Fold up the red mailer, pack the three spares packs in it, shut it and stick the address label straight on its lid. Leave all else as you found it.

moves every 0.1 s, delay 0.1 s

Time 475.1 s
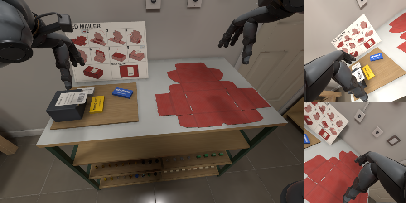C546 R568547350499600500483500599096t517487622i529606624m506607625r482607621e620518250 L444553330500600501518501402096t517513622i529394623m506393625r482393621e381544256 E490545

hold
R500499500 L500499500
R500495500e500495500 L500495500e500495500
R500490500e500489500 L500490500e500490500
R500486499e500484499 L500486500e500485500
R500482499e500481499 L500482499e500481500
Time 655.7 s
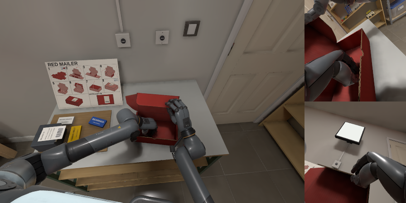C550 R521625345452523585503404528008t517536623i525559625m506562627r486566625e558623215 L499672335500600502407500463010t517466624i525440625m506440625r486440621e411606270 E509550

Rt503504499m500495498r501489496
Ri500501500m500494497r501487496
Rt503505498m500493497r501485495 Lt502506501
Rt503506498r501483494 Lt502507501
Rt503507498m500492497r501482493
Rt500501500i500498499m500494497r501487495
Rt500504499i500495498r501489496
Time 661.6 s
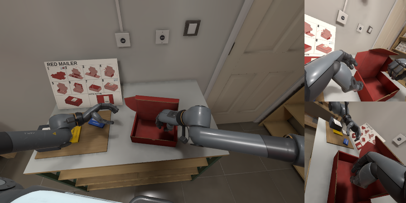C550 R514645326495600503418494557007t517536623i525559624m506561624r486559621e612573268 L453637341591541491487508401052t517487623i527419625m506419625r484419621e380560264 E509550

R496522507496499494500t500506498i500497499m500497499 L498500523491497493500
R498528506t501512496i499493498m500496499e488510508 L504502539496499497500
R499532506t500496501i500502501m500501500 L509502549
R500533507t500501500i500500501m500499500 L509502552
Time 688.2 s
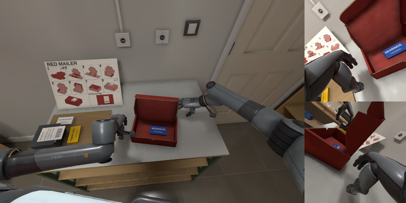C550 R546664362475597506406474522062t517508624i527586625m506586625r484586621e594580282 L461645325500600501509501400060t517491624i527415625m506415624r484415621e383576258 E509550

L463497511500481501500t500503500i500497500m500497500r500497500
L463497510500480501500t500503500i500497500
L463497510500480500500t500504500i500497500m500496500r500496500
L462497510500481500500
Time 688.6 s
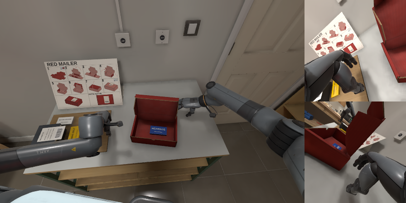C550 R546664362475597506406474522062t517508624i527586625m506586625r484586621e593580281 L442643330500600501540500408068t517495624i527411625m506411624r484411621e380571256 E509550

L462498510500481501500t500504500i500496500m500496500r500496500
L462499510500481501500e497490499
L463500510500481500500t500504500i500496500m500496500r500496500e498490501
L463499510500481501500
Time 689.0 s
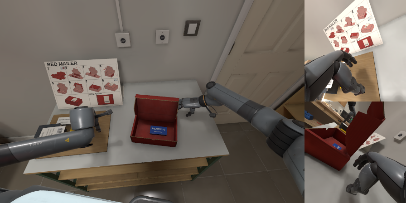C550 R546664362475597506406474522062t517508624i527586625m506586625r484586621e594580281 L427643334500600501562500421075t516499624i528408625m506408624r483408621e379566255 E509550

L463499510500481501500t500504500i500496500m500496500r500496500
L463500510500481500500
L463500510500481500500t500504500i500496500m500496500r500497500
L463500510500482501500r500497500
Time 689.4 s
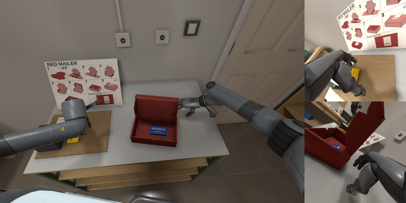C550 R546664362475597506406474522062t517508624i527586625m506586625r484586621e594580281 L411643339501600501582500442084t516503624i528403625m506403624r483403621e379566255 E509550

L463500510500482501500t501503500i500497500m500496500r500496500
L463500510500481500500t501503500i500497500e502502506
L463500510500481500500t500503499i500497500m500496500r500497500e502503506
L462503510500481501500i500498500r500497500e504508508
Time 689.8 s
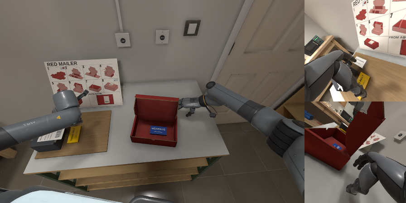C550 R546664362475597506406474522062t517508624i527586625m506586625r484586621e594580281 L392643343501600501596499471093t517508623i529398625m506399624r483399621e379567257 E509550

L463507510500481501500t500503499i500498499m500496500r500496500e506512510
L463511510500481501500m500498501r500498500
L463513510500481501500t500504499i500497499m500496500r500497500
L466512509500483501500m500498500
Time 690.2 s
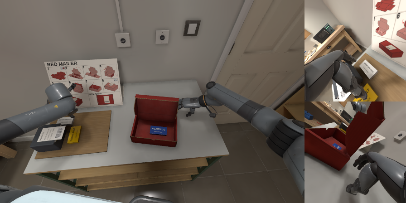C550 R546664362475597506406474522062t517508624i527586625m506586625r484586621e593580281 L378647347500600500600500497096t517511622i529399625m506395625r482396621e383573262 E509550

L481507505500490500500r500498500
L494502501i500498499
hold
hold
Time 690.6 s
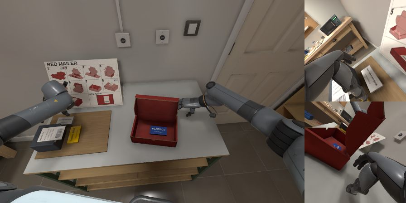C550 R546664362475597506406474522062t517508624i527586625m506586625r484586621e594580281 L371649349501600500600499510096t517513622i529396624m506393625r482393621e384576264 E509550

hold
hold
hold
hold
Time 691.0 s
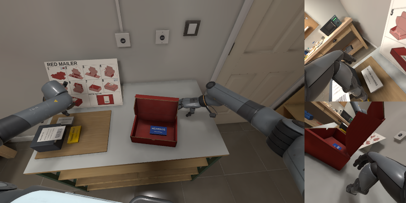C550 R546664362475597506406474522062t517508624i527586625m506586625r484586621e593580281 L371649349500600500600500509096t517513622i529398625m506393625r482393621e384576264 E509550

hold
hold
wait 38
L499506510
L497514519
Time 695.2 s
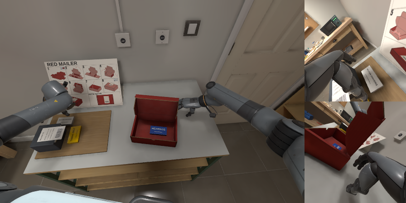C550 R546664362475597506406474522062t517508624i527586625m506586625r484586621e593580282 L371649350500600500600500509096t517513622i529398625m506393625r482393621e385577265 E509550

L498521515
L499526506
L500528500
L500527498
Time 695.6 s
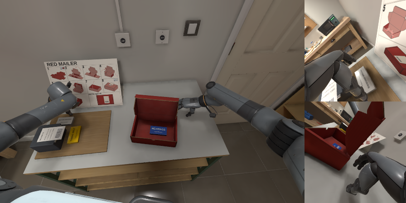C550 R546664362475597506406474522062t517508624i527586625m506586625r484586621e593580281 L370659354500600500600500509096t517513622i529398625m506393625r482393621e391583270 E509550

L500527499
L500526500
L501516500
L500505500
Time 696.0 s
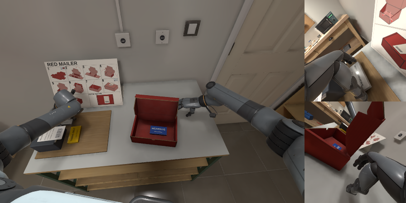C550 R546664362475597506406474522062t517508624i527586625m506586625r484586621e593580281 L370670354500600500600500509096t517513622i529398625m506393624r482393621e395588272 E509550

hold
Lt500498501i500498499m500503500r500503500
L500501500
Lt500496502i500499500m500504501e498497500
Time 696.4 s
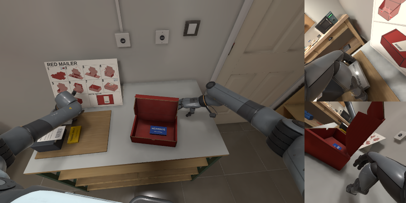C550 R546664362475597506406474522062t517508624i527586625m506586625r484586621e593580282 L370670355500600500600500509096t517512622i529399625m506394624r482395621e395588272 E509550

Li500501500m500503501r501506500
Lt500494502i500503501m500504501r501507500
Lt500492502i500504501m500507500r500501500
Lt500491502i500506500r500504500
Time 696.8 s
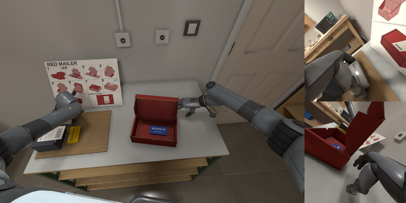C550 R546664362475597506406474522062t517508624i527586625m506586625r484586621e593580282 L370670355500600500600500509094t517508623i528400625m506395624r483402621e394587272 E509550

Lt500491502i500507500r500504500
Lt501490502i499509501m500504501r500505500
Lt501488502i499509501m500505501r500501500
Lt501487503r500501500
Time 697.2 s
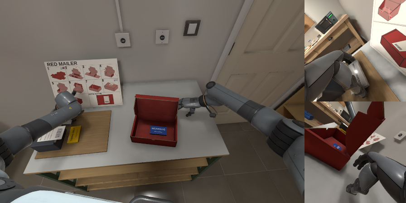C550 R546664362475597506406474522062t517508624i527586625m506586625r484586621e593580282 L370670355500600500600500509089t517506624i528402625m506399624r483403621e394587272 E509550

Lt500486502i499510501
L500496500t500485502r500502500
L500487500t501484502i499511501m500504500
L500479500t501483503i499512502r500503500
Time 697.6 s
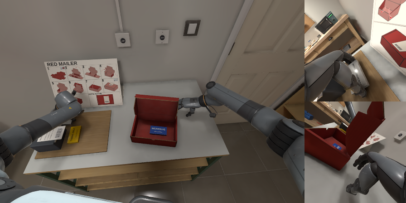C550 R546664362475597506406474522062t517508624i527586625m506586625r484586621e594580281 L370669355500600500600500509087t516505624i528402625m506401625r483402621e393586271 E509550

L500477499
L500482500t501481503i499513502r500504501
L500491500
L500498500500500500500
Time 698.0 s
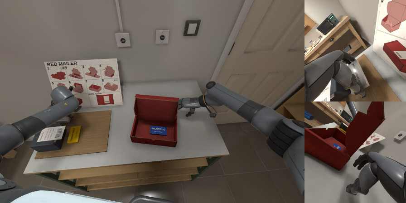C550 R546664362475597506406474522062t517508624i527586625m506586625r484586621e593580282 L370661355500600500600500509087t516505624i528402625m506401625r483403621e391583270 E509550

hold
Li499514501m500504500r500503500
hold
L500497500
